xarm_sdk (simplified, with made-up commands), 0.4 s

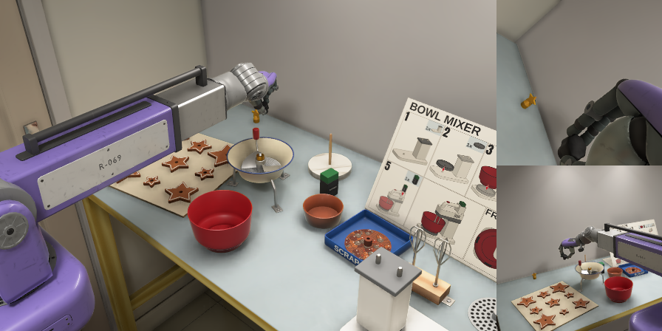R 787 135 1019, 40 7 -91, 67 66 35, 19, tips 15 31 121, 23 65 123, 6 64 123, -8 28 66, -17 31 57. Base. Camera -107 -759 1683, 57 61 -56, 71 -71 -5
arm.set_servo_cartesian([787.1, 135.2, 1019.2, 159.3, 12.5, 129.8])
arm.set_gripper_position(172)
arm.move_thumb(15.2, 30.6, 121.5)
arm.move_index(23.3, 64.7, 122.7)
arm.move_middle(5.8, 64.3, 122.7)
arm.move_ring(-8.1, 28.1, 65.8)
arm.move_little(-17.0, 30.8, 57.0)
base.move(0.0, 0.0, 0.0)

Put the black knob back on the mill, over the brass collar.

arm.set_servo_cartesian([705.8, 64.1, 1043.6, 174.4, 7.8, 152.2])
arm.set_gripper_position(39)
arm.move_thumb(16.7, 45.9, 116.2)
arm.move_index(22.3, 56.7, 121.0)
arm.move_middle(5.5, 56.4, 119.7)
arm.move_ring(-8.1, 28.0, 64.1)
arm.move_little(-16.4, 30.8, 58.0)
base.move(-0.1, 0.0, 0.0)
